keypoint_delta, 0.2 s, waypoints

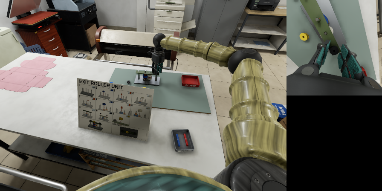R 103 610 853, 0 100 0, 78 1 63, 35. Base. Head -24 46. Camera 727, 0 72 70, 100 0 0

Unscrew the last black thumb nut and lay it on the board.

R499499499490501545513500458 B500500500 E504499
